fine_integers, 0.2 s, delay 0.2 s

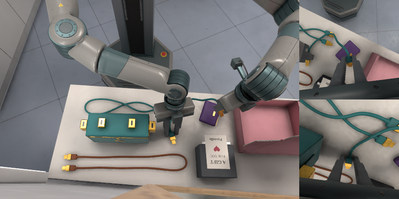R 662 234 816, 32 4 -95, -30 95 -6, 29. L 577 400 908, -13 -9 -99, -56 83 0, 19. Camera 849 167 1594, -38 -3 -93, -7 100 -1
66189,23353,81648,-4399,27789,-181,2943,57708,39996,90784,8733,-28639,710,1867

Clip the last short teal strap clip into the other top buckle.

66198,23372,81584,-4431,27840,-244,44,57711,39999,90788,8731,-28640,717,0
